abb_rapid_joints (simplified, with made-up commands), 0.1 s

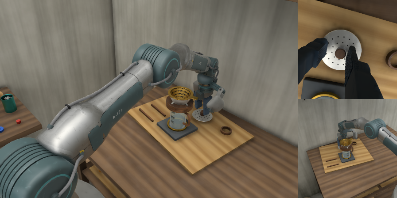R joints -9 72 45 -4 53 -157, 820 117 50, 18 -3 -98, -19 -98 -1, 38. Torso joints 262. Base. Camera -36 -382 757, 58 59 -56, 72 -69 2
MoveAbsJ [-9.5,72.4,44.8,-4.1,52.6,-157.2], v10, fine, tool0;
g_MoveTo 38.4;
Set_torso [262.1];
Set_base [0.0,0.0,0.0];

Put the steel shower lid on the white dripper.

MoveAbsJ [-9.6,73.7,43.8,-4.1,52.2,-157.1], v80, fine, tool0;
Set_base [-0.1,0.0,0.0];
